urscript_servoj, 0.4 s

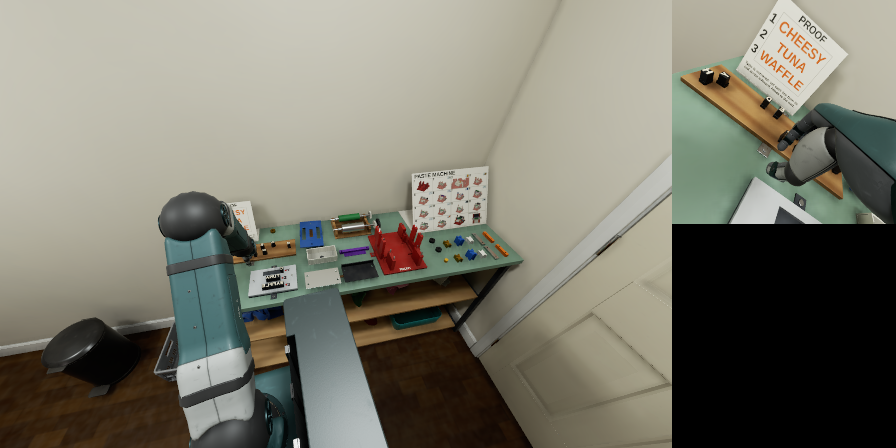R joints 87 41 107 -7 9, 109 -589 64, 9 -2 -100, -7 -100 2, 11, tips 15 28 124, 16 65 125, 6 43 74. Torso joints 637. Base. Head -105 41. Camera -82 91 797, -20 -73 -66, -97 26 0
servoj([1.5215, 0.7229, 1.8672, -0.1154, 0.1536])
rq_move(226)
set_thumb([0.015, 0.028, 0.124])
set_index([0.016, 0.065, 0.125])
set_middle([0.006, 0.043, 0.074])
set_torso([0.637])
set_base([0.000, 0.000, 0.0000])
set_head([-1.8345, 0.7206])

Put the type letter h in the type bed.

servoj([1.3852, 0.8218, 1.6753, -0.0393, 0.3457])
set_middle([0.006, 0.044, 0.073])
